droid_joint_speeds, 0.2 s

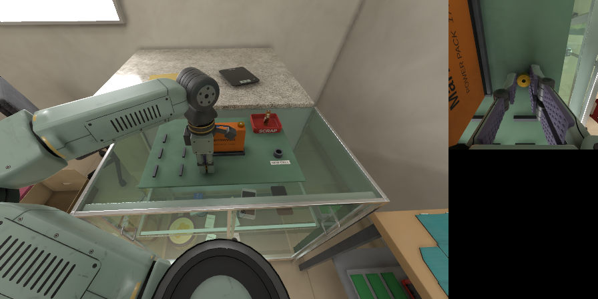R joints -77 110 71 130 63 91 33, 557 37 28, 0 0 -100, -100 0 0, 18. Torso joints 572. Base. Head -3 47. Camera 236 -4 434, 69 -3 -73, -5 -100 0

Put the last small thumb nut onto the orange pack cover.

[0.00, 0.06, -0.20, -0.12, -0.17, 0.15, -0.53, 0.87, -0.005, 0.000, 0.000, 0.00, 0.00, 0.00]
